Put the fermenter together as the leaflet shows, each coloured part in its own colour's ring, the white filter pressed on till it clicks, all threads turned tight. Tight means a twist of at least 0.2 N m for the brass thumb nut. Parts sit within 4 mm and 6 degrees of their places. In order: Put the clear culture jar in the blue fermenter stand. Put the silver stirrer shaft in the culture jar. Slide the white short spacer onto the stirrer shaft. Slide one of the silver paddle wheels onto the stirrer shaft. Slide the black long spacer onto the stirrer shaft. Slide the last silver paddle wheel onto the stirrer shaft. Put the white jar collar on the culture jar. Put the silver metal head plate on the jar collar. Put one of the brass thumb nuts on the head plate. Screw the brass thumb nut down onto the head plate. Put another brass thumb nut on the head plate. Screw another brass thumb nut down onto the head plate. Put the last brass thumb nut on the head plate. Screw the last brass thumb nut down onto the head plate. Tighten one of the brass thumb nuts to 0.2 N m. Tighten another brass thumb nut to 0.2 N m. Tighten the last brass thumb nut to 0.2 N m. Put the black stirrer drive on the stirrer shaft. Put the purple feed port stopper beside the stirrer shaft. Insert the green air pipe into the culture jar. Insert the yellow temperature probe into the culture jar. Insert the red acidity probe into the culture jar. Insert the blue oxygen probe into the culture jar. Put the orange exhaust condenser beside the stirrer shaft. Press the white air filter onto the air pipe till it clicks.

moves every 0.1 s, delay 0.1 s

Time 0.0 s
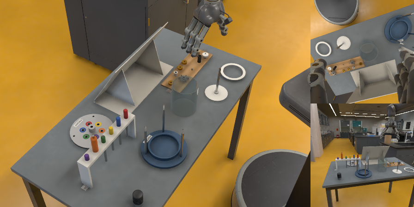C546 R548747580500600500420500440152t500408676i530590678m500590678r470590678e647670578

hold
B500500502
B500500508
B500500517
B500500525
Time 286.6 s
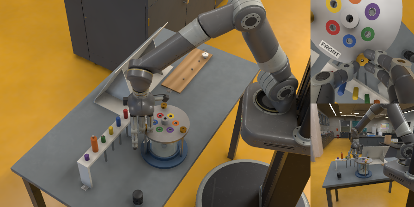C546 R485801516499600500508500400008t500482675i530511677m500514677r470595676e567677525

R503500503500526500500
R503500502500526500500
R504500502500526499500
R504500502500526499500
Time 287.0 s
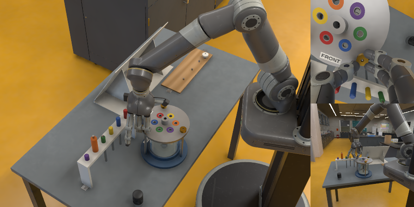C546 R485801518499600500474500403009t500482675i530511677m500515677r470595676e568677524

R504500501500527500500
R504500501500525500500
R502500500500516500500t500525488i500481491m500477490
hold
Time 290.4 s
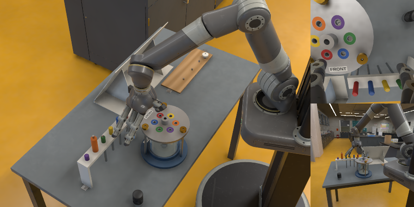C546 R486798518500600500436500423152t500409676i530624657m500589679r470625657e570676523

R498485465t500510499m500490499
R496497450t500508499m500490499
R495505439499500500500t500507499m500490499e493509476
R494507436499500501500t500506500m500489500
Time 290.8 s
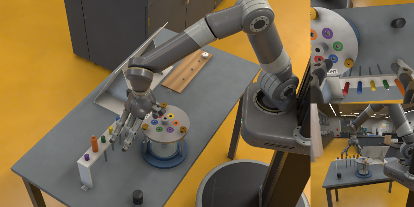C546 R485792504500600500436499423128t500422676i530624657m500574678r470625657e571677519

R495511437499500502500t500507500m500488500
R496517439t500507500m500487500
R496529445498499501500t500508500m500488500
R496539453t500508500m500488500
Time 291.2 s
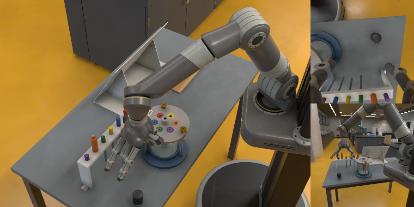C546 R483797476498600499436498423106t500430676i530625657m500559678r470625657e566683507

R497548469t500509500m500488500
R499552483t500509500m500488500
R500546494t500510500m500489500e487518487
R499534500t500510500m500495500
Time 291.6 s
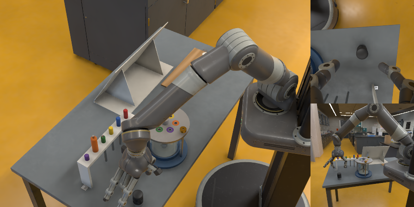C546 R482817460499600498436498423082t500439676i530625657m500545678r470625657e557693497

R499518502t500510500m500496500
Rt500511500
R500500502t500511500
Rt500502499m500494499r500499501
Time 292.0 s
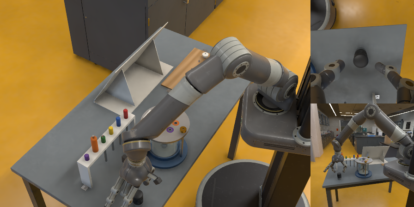C546 R482827460498600497436497423064t500451676i530625657m500538678r470625657e555697494

Rt500510498i500495504m500481496r500495504
Rt500501500i500501500m500499500r500501500
R500503500t500510499i500497502m500494499r500498502
R500510501t500501501i500502498m500511502r500503498
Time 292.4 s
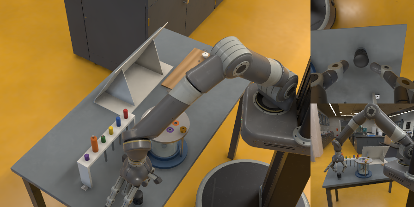C546 R482827460498600497436496423045t500459675i530622659m500527676r470622659e555697494

R500515501m500508501
R500516501
R500513500
R501510500
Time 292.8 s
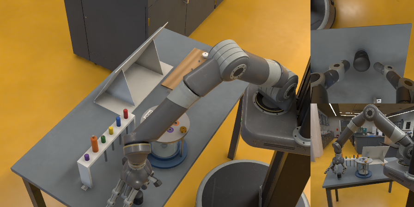C546 R482832461498600497436497423053t500460676i530624657m500536678r470624658e552700493

R500507500
hold
hold
hold
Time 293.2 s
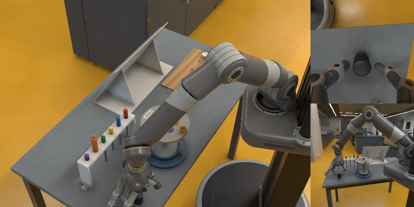C546 R481836461498600497436496423054t500460676i530624657m500537678r470624658e551702493

hold
Rt500505500m500496501
hold
Rt500505500m500495500
Rt500506500m500494500
Rt500506500m500494500
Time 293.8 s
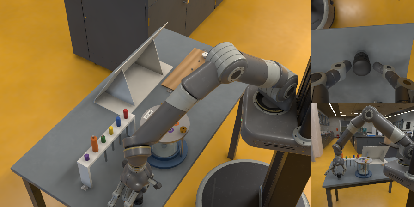C546 R482836461498600497436496423046t500464676i530624657m500534679r470624658e551702493

Rt500506500m500494500
Rt500501500m500494500
Rt500504499m500494498
Rt500511496i500497503m500483494r500498502
Rt500519493i500494505m500473489r500494505
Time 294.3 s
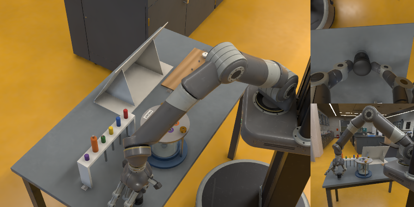C546 R482836461498600497436496423036t500468676i530624657m500528679r470624658e551702493

R500494500t500520493i500492506m500471488r500490508
R500484500t500520493i500492506
R500472500i500492506r500492506
R501462500i500492505r500492505
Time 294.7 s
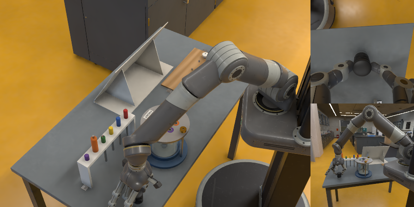C546 R481833461498600497436496423033t500470675i530616663m500527678r470615665e552700494

R502452503t500519494i500492505r500492505
R504444509i500492505r500493504
R507443520i500493504r500492504
R512448532500501500500i500493504r500493504e529471524
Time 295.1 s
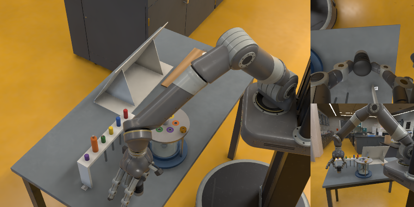C546 R483813462497600497437496423033t500470675i530607670m500527678r470606671e560690499

R517456542i500493504r500493503
R520464548
R521471553i500494503r500496502
R523476556
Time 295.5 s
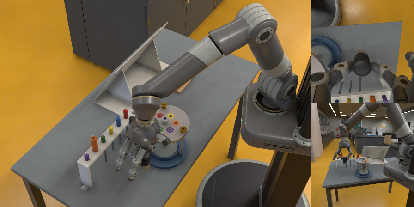C546 R489793479496600496436495423033t500470675i530599674m500527678r470597675e574677512

R524478557
R523480558
R522482556
R522484553
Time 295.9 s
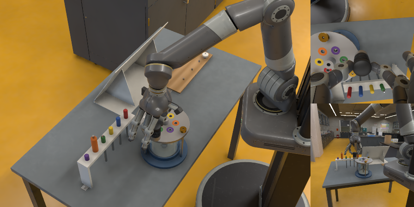C546 R499783503496600496436495423033t500470675i530595676m500527678r470595676e588670526

R519492543
R513504531
R507510518
R502506507
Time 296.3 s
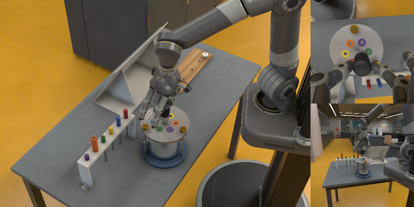C546 R507780522497600496436495423033t500470675i530595676m500527678r470595676e597667534

hold
hold
hold
R500501502
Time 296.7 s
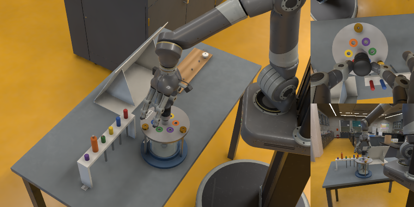C546 R508782524497600497436496423033t500470675i530595676m500527678r470595676e597667534

R500504503
R500507502
R500510501
R500512500
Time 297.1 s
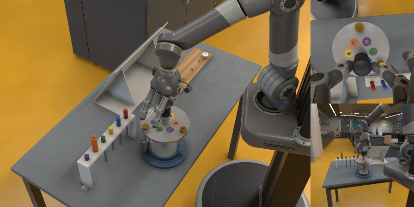C546 R508783525497600497436496423033t500470675i530595676m500527678r470595676e596667534

R501512500
R501510500
R500508500
hold
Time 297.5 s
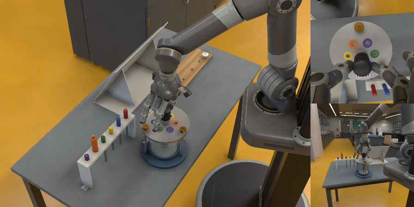C546 R508789525497600497436496423033t500470675i530595676m500527678r470595676e593668532

hold
hold
R501500500
hold
hold
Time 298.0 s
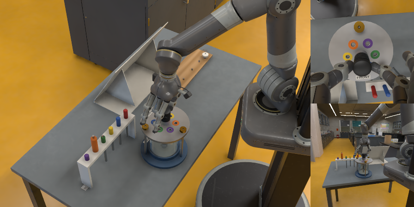C546 R508790525497600497436496423033t500470675i530595676m500527678r470595676e593668532

R500500500t500513496m500480493
Rt500503499m500495499
Rt500499500m500501500
Rt500498500m500502500
Rt500497500m500503500
Rt500495500i500504498m500505500r500504498
Rt500494500i500515492m500505500r500516491
Rt500497500i500517491r500517490
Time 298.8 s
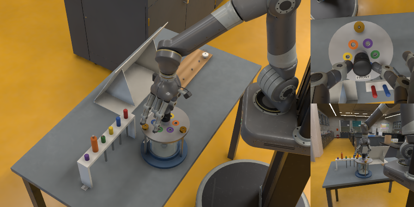C546 R508790525497600497436496423041t500466676i530595676m500531678r470596676e593668532

Ri500516490r500516490
Ri500514490r500515489
Ri500512491r500511491
Ri500509493r500507494
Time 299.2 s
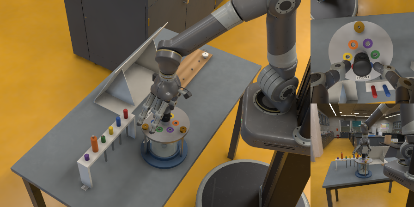C546 R508790525497600497436496423048t500463676i530615664m500535678r470617664e593668532

Rr500504497
hold
Ri500501499
R500495500t500504500m500495500
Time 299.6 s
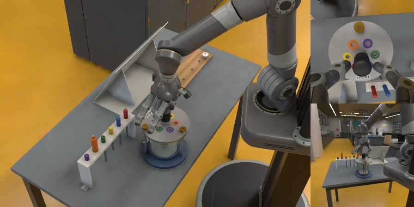C546 R508790525497600497436496423048t500463676i530624658m500535678r470625657e593668532

R500482500
R498468499500501500500t500504500m500495500
R490456495500504500500t500504500m500495500
R478456489500509500500t500504500m500495500
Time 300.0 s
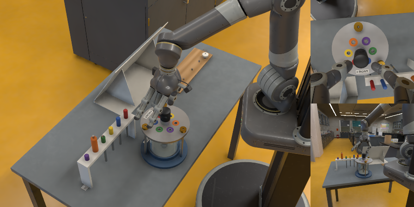C546 R507780524497600497435496424039t500467676i530624657m500530678r470624657e597667534

R461469480500517500500t500504500
R449486473500523500500t500502500m500496499e459510475
R443501470499524500500t500500501m500499500
R443510469499525501500t500502500m500496499
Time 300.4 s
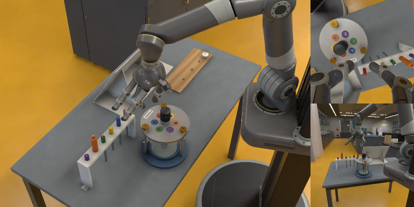C546 R489768515496600498417495445030t500471675i530624657m500525678r470624657e588669529

R443516471500525501500t500501500m500501500
R444519471499524502500t500502500
R444521471499524503500
R445521472500525503500
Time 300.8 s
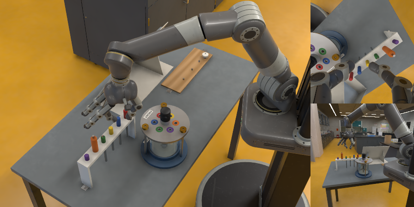C546 R464775502495600499402495479030t500472676i530624657m500525678r470624657e566680515

R446524472500524502500
R449528473499521502500
R457535478499518502500
R467539484500515502500
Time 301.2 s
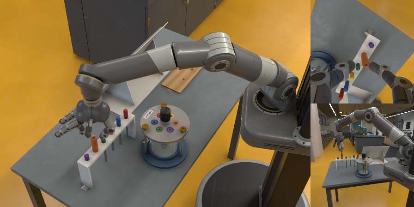C546 R442786490494600502401494514029t500472676i530624657m500525678r470624657e545701505

R479538490500509502500
R490532495499504502500
R497517499
hold
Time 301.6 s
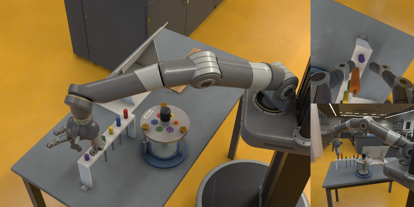C546 R434801486493600502404493526029t500472676i530624657m500525678r470624657e535716501

hold
hold
R500508501
R500515501
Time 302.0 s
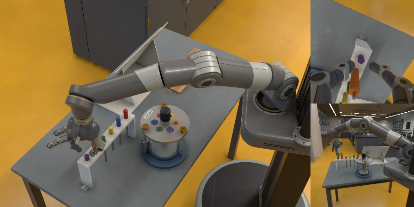C546 R434801486492600502404492525029t500472676i530624657m500525678r470624657e535715501

R500519501
R500518501
R500512501
R500504500
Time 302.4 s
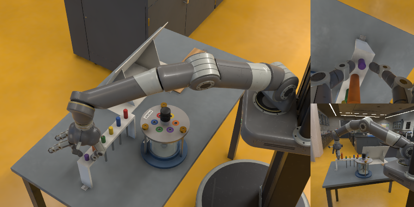C546 R434809486493600502404492525029t500472676i530624657m500525678r470624657e534717501

hold
hold
Rt500505500m500496500
hold
Rt500500499
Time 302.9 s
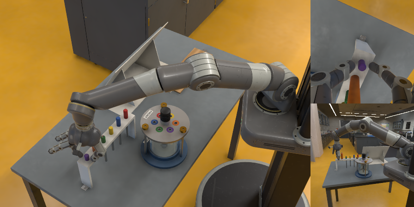C546 R434809486493600502404492525027t500473676i530624657m500524678r470624657e534718501

Rt500499499m500496500
Rm500496500
Rm500496500
Rm500496500
Rm500496500
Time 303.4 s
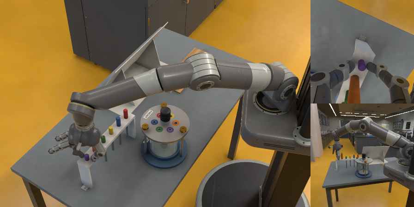C546 R434809486492600502404492525023t500472676i530624657m500518678r470624657e534718501

Rm500496500
Rm500496500
Rm500496500
Rt500502500i500499501m500497499
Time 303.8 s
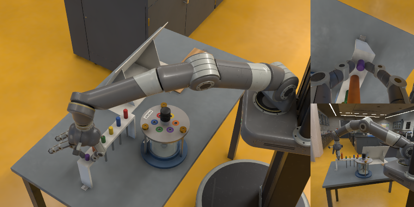C546 R434809486492600502404492525019t500472676i530624657m500515678r470624657e534718501

Rt500506498i500494505m500491496r500497503
Rt500510497i500493506m500485493r500493506
Rt500510497i500492506m500485493r500491507
Rt500509497i500492506m500484493r500490508
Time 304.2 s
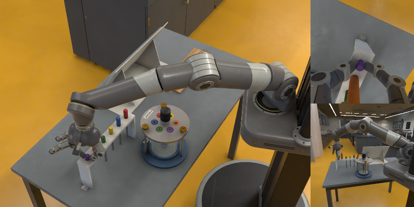C546 R434809486492600502404492525013t500476675i530620661m500512677r470621660e534718501

R501494500i500492506r500493505
R501484500i500492505r500497502
R503472501500499500500i500492505r500498501
R506462502500498500500i500492505r500497502
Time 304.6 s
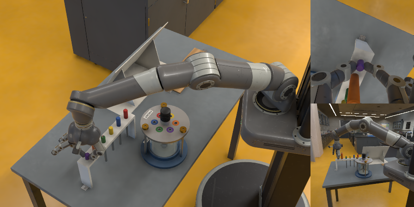C546 R434806486492600502404492525012t500476674i530610668m500512677r470609669e535717501

R515455506500495500500i500492505r500496502
R529453511500490500500i500492504r500496502
R541456515500486500500e540451507
R548463517501484499500i500495502r500495502
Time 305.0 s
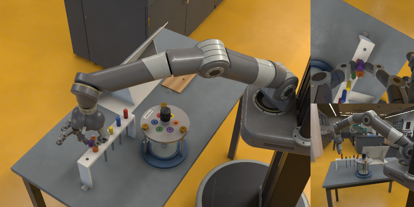C546 R441788489491600501402491517012t500476674i530600674m500512677r470605672e543703504

R552472519501482499500
R556477521501480499500i500497501r500494503
R559481522501480498500r500494503
R560484522501480498500
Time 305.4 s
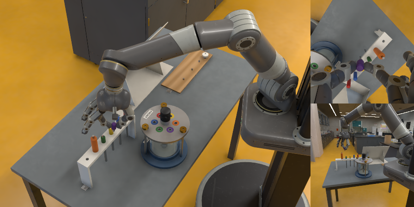C546 R463774497490600499401490489012t500476674i530595676m500512677r470600674e565682512

R560488522501479498500
R561492523500478499500
R561500522500479499500
R559511522501480498500
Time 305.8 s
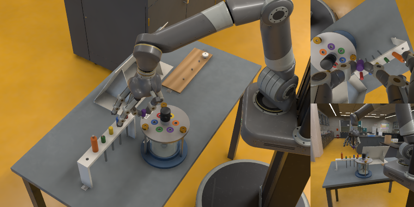C546 R490769507491600496409490459012t500476674i530594676m500512677r470595676e589669526

R549525518501483498500
R533540512501488498500
R517546507501494498500
R506541502501498499500
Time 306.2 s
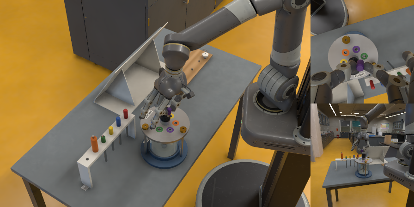C546 R511779515493600495423491437012t500476674i530594676m500512677r470595676e602666535

R502528501
R501512501
hold
hold
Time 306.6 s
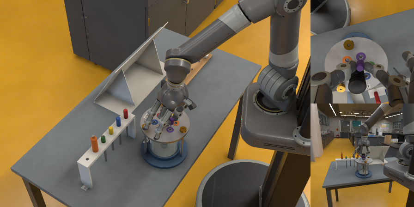C546 R513792515494600495424492436012t500476674i530594676m500512677r470595676e597667532

hold
hold
R498506498501500498500
R497512496503500496500
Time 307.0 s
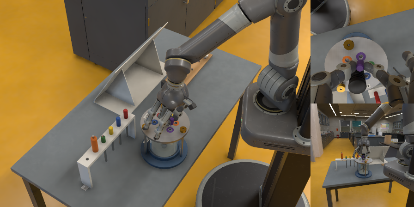C546 R513792515494600495424493436012t500476674i530594676m500512677r470595676e597667532

R497515497
R499515499
R501514501
R500512500
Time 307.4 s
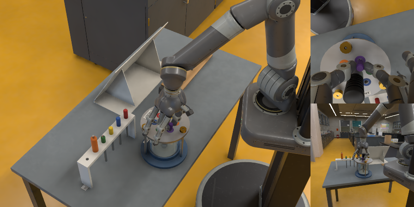C546 R512799514497600498424497436012t500476674i530594676m500512677r470595676e591669528

R500507500
R500502500
hold
hold
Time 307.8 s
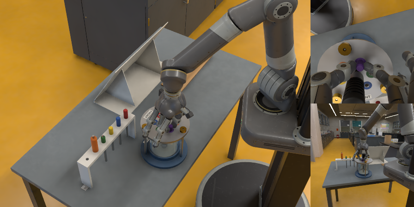C546 R512801515497600498424497436012t500476674i530594676m500512677r470595676e589669527

Rt500504499m500492497
Rt500501500m500500501
Rt500498500m500501500
Rt500497500m500502499
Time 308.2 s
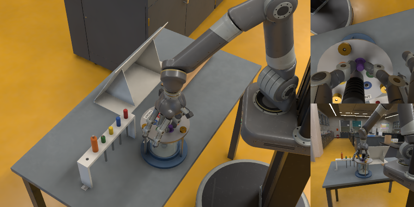C546 R512801514497600498424497436014t500476675i530594676m500513678r470595676e589669527

Rt500496500m500503499
Ri500502499m500504500r500502499
Ri500510495m500508500r500510495
Rt500500501i500520489m500507501r500517491
